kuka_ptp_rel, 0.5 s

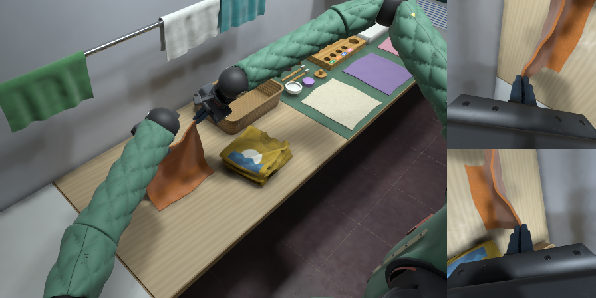R joints 115 28 -116 106 75 -52 -8, 839 13 226, 52 21 -83, 85 0 53, 2. L joints 101 51 -99 111 67 -72 -25, 839 227 226, 53 0 -85, -85 0 -53, 3. Torso joints 613. Base. Camera 144 620 1027, 48 -51 -71, -71 -70 2

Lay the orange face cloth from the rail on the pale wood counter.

R: PTP_REL {A1 -3.13, A2 -2.34, A3 -0.28, A4 -7.21, A5 6.46, A6 0.20, A7 -7.13}
R: GRIP(0.0)
L: PTP_REL {A1 -1.83, A2 -3.19, A3 -0.94, A4 -7.18, A5 4.19, A6 1.11, A7 -4.45}
L: GRIP(0.0)
